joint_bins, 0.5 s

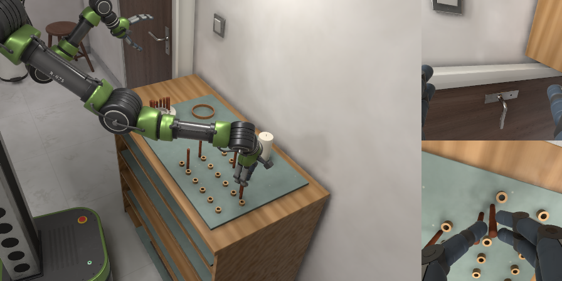R joints 27 46 43 36 -70 114, 710 -479 972, 0 0 -100, -86 -52 0, 10, tips 0 -14 145, 12 13 146, -12 13 146. L joints 12 2 132 0 -106 0, 576 326 1161, 91 19 -38, -37 -8 -93, 126, tips 0 75 145, 12 -74 147, -12 -74 147. Torso joints 731. Base. Camera 229 -1209 1825, 33 70 -63, 92 -37 6

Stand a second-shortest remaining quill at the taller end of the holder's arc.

128 128 128 128 128 128 2 128 129 128 128 123 128 128 127 127 128 128 128 128 128 128 255 128 128 128 128 128 128 128 128 128 128 128 128 128
